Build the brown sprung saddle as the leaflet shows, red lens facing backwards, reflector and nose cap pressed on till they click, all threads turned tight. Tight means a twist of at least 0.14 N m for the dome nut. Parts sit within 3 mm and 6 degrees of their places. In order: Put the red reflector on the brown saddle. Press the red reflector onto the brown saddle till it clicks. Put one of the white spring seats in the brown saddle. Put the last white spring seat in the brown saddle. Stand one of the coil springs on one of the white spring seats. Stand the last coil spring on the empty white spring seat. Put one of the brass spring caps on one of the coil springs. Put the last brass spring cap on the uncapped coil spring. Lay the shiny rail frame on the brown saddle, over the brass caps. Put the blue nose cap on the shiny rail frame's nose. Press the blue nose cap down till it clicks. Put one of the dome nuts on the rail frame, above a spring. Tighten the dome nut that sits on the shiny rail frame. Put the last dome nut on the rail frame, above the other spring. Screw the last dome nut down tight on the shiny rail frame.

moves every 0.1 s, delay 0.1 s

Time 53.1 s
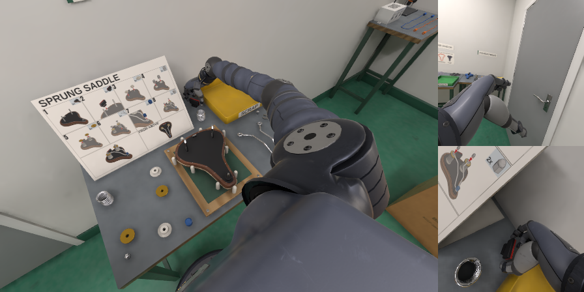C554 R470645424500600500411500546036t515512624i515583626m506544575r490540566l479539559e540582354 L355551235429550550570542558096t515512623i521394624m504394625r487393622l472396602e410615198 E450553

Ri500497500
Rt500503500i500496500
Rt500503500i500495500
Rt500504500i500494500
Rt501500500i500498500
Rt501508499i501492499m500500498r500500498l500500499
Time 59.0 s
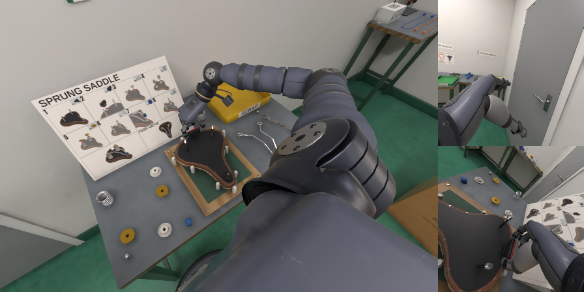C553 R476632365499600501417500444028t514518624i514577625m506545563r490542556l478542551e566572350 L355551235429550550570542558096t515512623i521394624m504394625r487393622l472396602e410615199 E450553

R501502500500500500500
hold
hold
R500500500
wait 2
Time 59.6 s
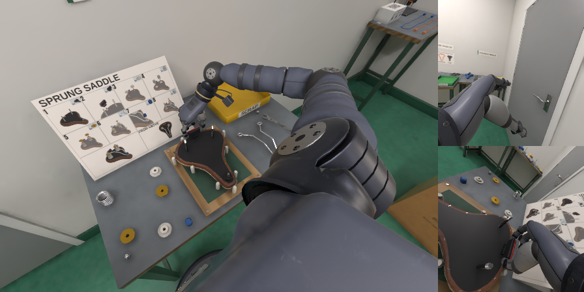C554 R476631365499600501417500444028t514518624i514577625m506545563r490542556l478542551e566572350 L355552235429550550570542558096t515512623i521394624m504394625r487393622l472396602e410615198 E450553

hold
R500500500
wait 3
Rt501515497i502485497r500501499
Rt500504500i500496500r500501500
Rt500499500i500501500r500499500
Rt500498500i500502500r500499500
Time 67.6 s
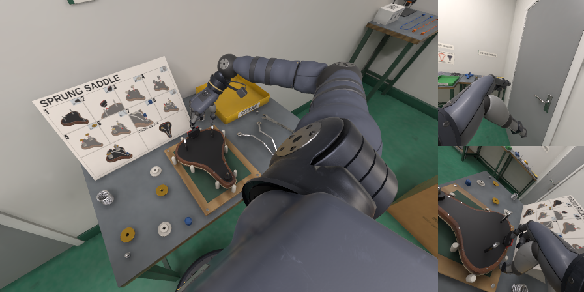C553 R484627372493600499417494444039t515510625i515585625m506544574r490540566l478539560e571567350 L355551236429549550570542558096t515512623i521394624m504394625r487393622l472396602e409615200 E450553

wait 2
R500510501i501493502
R497496499t500499500i501494502
R493482499502503494500i501495501
R489471498501506496500i500498500
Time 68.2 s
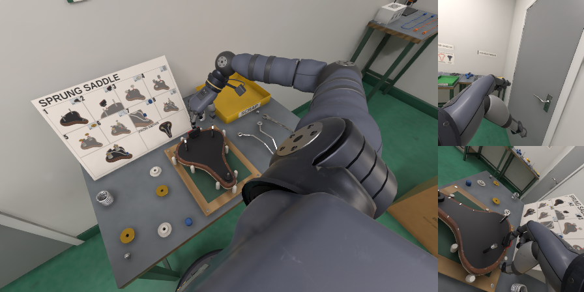C554 R484624370498600500416498445037t515509625i516580627m506544574r490540566l478539560e571566348 L355551235429550550570542558096t515512623i521394624m504394625r487393622l472396602e410614198 E450553

R485476498499511498500i500504499
R482492500497514499500i500505499
R485509503497513499500
R490517503498509499500e494504502
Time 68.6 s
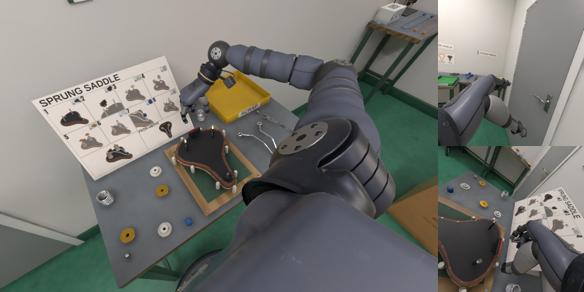C553 R477619371500600497408499461040t515509625i516584626m506544574r490540566l478539560e568568351 L355551235429550550570542558096t515512623i521394624m504394625r487393622l472396602e410614199 E450553

R495513501
hold
hold
R500500499500500500500
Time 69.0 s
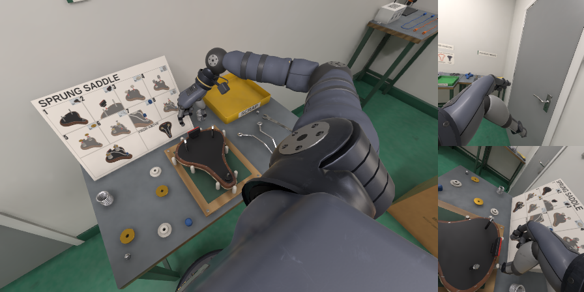C553 R476622371501600496407499464040t515509625i516584626m506544574r490540566l478539560e567568351 L355551235429550550570542558096t515512623i521394624m504394625r487393622l472396602e410614199 E450553

hold
hold
Rt500498500i499504500
Rt500491500i499510500
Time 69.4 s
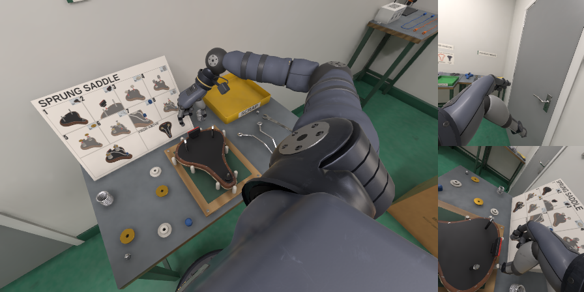C554 R476622371501600496407499464041t515509625i515585626m506544574r490540566l478539560e567568350 L355551235429550550570542558096t515512623i521394624m504394625r487393622l472396602e410614198 E450553

Rt500486500i500515499
Rt500484499i500514498
Rt500487498i500510498
Ri500507498
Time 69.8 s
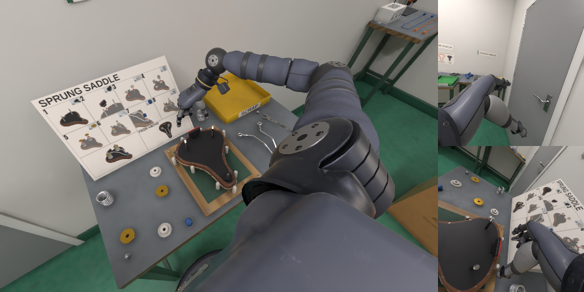C554 R476622371501600496407499464067t515491624i515602624m506544574r490540566l478539560e567568351 L355551235429550550570542558096t515512623i521394624m504394625r487393622l472396602e410614198 E450553

hold
hold
hold
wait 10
R494502498498508500500t500513501i500484502
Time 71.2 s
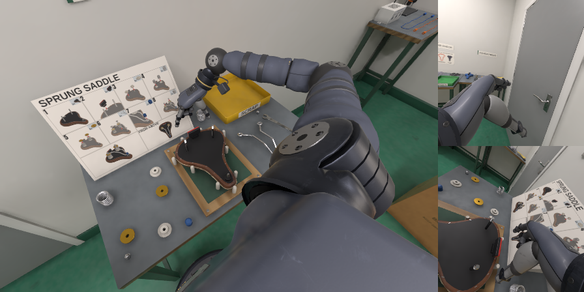C554 R476622371501600496407499464072t515488623i515606623m506544574r490540566l478539560e567568351 L355551235429550550570542558096t515512623i521394624m504394625r487393622l472396602e410615198 E450553

R487503496496515500500t500516500i500481497
R484504495496518500500t500515497i500483494
R484503496496518500500t500511491i501487483
R485503495496518500500t501512484i500495491
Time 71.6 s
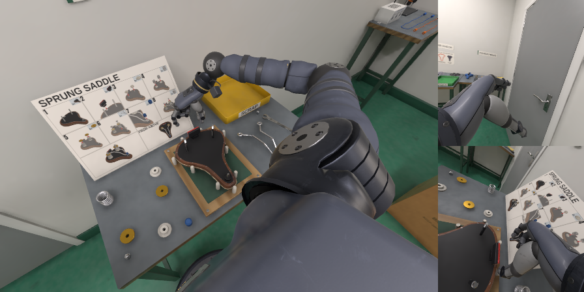C554 R470624369500600491401498485044t515505622i515585619m506544574r490540566l478539560e567569351 L355551235429550550570542558096t515512623i521394624m504394625r487393622l472396602e410615198 E450553

R485504495496518500500t500509488i500496493
R486504494496518500500t500505492i500498497
R486503494496518501500t499501500i500497499
R487504493496518501500t500505500i501494498m500500498r500500498l501500498
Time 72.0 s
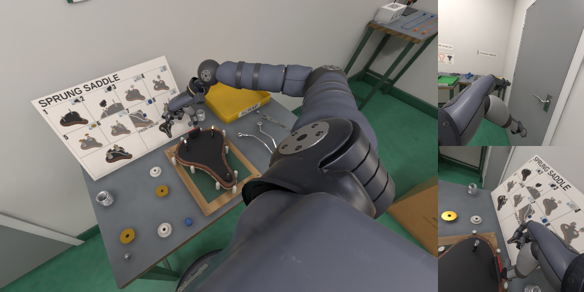C554 R464625366497599485401498512030t516515608i516578609m506544574r490540566l478539560e565571351 L355551235429550550570542558096t515512623i521394624m504394625r487393622l472396602e410615198 E450553

R488505492496518501500t500502499i500499499m500500499r500500499l501500500
R489504492496519501500t501506498i501496498m500500498r500500498l500500498
R490503492495519501500t501498498i500503499m500500501r500500501l500500501
R490504491496518502500t500497499
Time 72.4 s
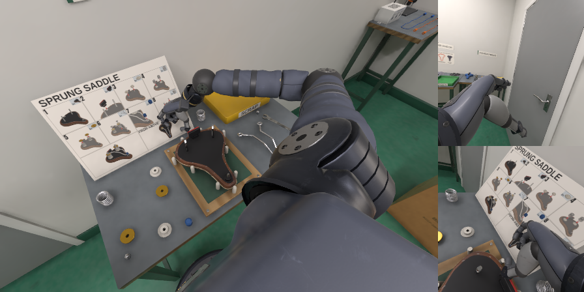C554 R458627363490598481408499539024t516520607i516575608m506544573r490540565l479539558e564573351 L355551235429550550570542558096t515512623i521394624m504394625r487393622l472396602e410615198 E450553

R491504490496518502500
R492504490496518502500
R492504490496518503500
R492504489497518503500
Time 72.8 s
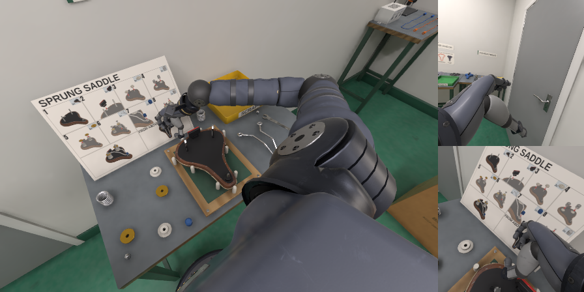C554 R454629359482596479421499562030t516516607i516578607m506544574r490540566l479539560e563578349 L355551235429550550570542558096t515512623i521394624m504394625r487393622l472396602e410615198 E450553

R492504488497518503500
R493504488497518503500e492515496
R493504488497518503500
R494504487498518504500
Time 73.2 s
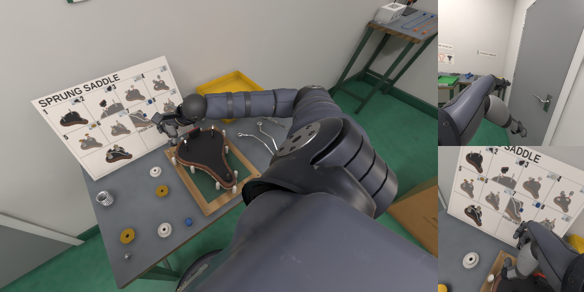C554 R451631354472594481441499581030t516516607i516578607m506544574r490540566l479539560e560585347 L355552235429550550570542558096t515512623i521394624m504394625r487393622l472396602e410615198 E450553

R495504487498519504500
R495504486498519504500
R495504485498518504500
R496505485499518504500
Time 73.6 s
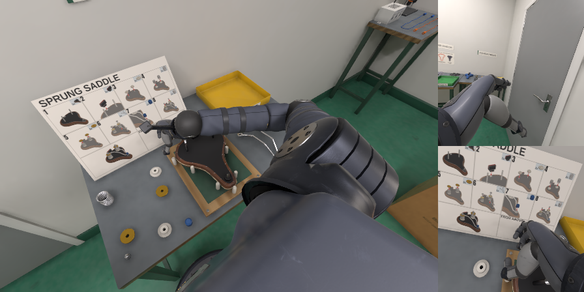C554 R448632348462591487466499594030t516516607i516578607m506544574r490540566l479539560e555596343 L355552235429550550570542558096t515512623i521394624m504394625r487393622l472396602e410615198 E450553

R497505485499518504500
R498504483499518504500e482523486
R498504482499518504500
R498505483500517504500
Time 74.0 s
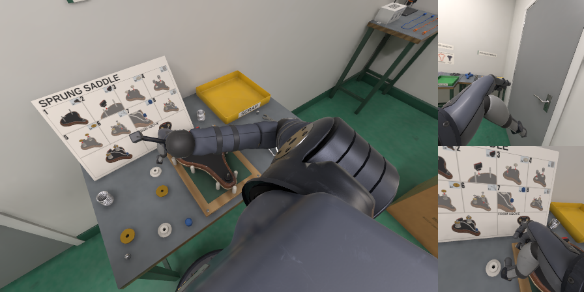C554 R447634342454589497492499600030t516516607i516578607m506544574r490540566l479539560e547606336 L355551235429550550570542558096t515512623i521394624m504394625r487393622l472396602e410615198 E450553

R498506483500517504500
R497510482500518504500
R496515484500517503500
R494520490500511502500
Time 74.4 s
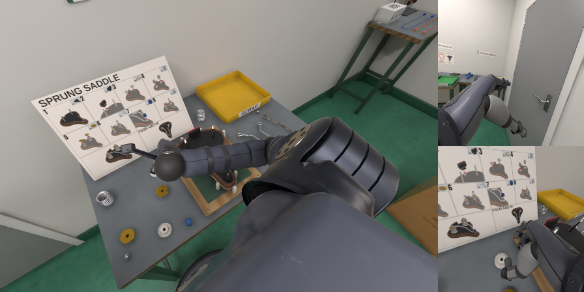C554 R445637335449586510519500598030t516516607i516578607m506544574r490540566l479539560e539616326 L355551235429550550570542558096t515512623i521394624m504394625r487393622l472396602e410614199 E450553

R494521496500506501500e493507490
R497513499
R499504500
hold
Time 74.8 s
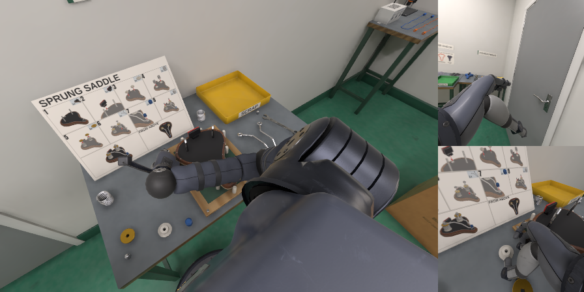C554 R443644333449585514527500596030t516516607i516578607m506544574r490540566l479539560e537618323 L355552235429550550570542558096t515512623i521394624m504394625r487393622l472396602e410615198 E450553

hold
R495508501
R491517502
R492518501
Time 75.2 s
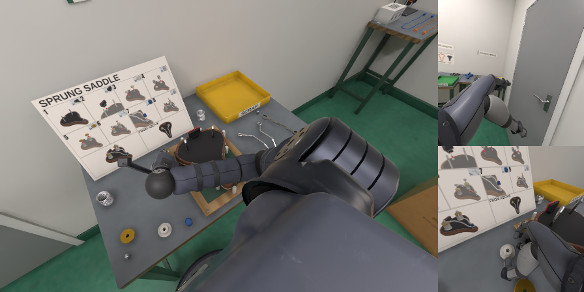C554 R441648334449585514527500596030t516516607i516578607m506544574r490540566l479539560e536619322 L355552235429550550570542558096t515512623i521394624m504394625r487393622l472396602e410615198 E450553

R495515500500499501500
R497512500
R498510501500500500500
hold
